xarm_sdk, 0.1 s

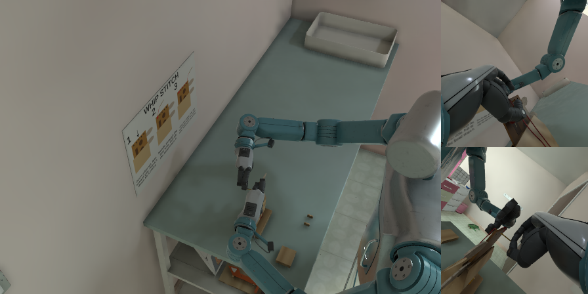R 537 -78 167, -10 60 -79, -5 79 61, 0, tips 18 39 106, 19 51 108, 6 43 68. L 477 -82 176, -7 -87 -49, -6 49 -87, 16, tips 17 -25 107, 18 -68 108, 6 -43 73. Base. Camera 351 828 1339, 19 -66 -72, -96 -27 0
right.set_servo_cartesian([536.8, -77.5, 167.1, 142.4, -2.9, -174.2])
right.set_gripper_position(0)
right.move_thumb(17.7, 39.5, 106.2)
right.move_index(19.1, 51.2, 108.0)
right.move_middle(6.5, 43.3, 68.0)
left.set_servo_cartesian([477.4, -82.0, 175.5, -119.3, -4.7, 178.3])
left.set_gripper_position(141)
left.move_thumb(17.0, -24.9, 107.0)
left.move_index(17.5, -68.4, 108.2)
left.move_middle(6.3, -43.3, 73.0)
base.move(0.0, 0.0, 0.0)

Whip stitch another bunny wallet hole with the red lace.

right.set_servo_cartesian([558.7, -80.1, 176.6, 142.2, 0.4, -174.7])
right.move_thumb(18.4, 42.3, 104.8)
right.move_index(20.0, 47.4, 105.9)
right.move_middle(6.4, 43.2, 68.1)
left.set_servo_cartesian([474.4, -72.0, 181.1, -121.8, -4.4, 177.3])
left.move_thumb(16.6, -24.7, 106.5)
left.move_index(17.5, -68.5, 108.2)
left.move_middle(6.3, -43.6, 73.3)
base.move(0.0, -0.2, 0.0)
